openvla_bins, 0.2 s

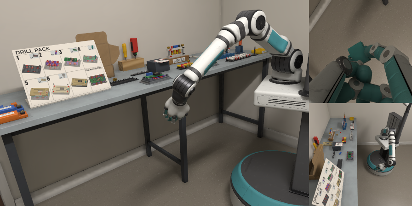R 89 71 1105, -9 54 84, 31 81 -49, 16, tips 0 13 131, 19 -2 150, -14 -18 85, 10 -7 109, -18 -3 150. Base. Camera 1183, -8 -94 -34

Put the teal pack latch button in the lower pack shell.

127 127 126 128 127 129 42 128 128 128 128 128 128 128 128 128 128 128 128 128 128 128 128 128 128
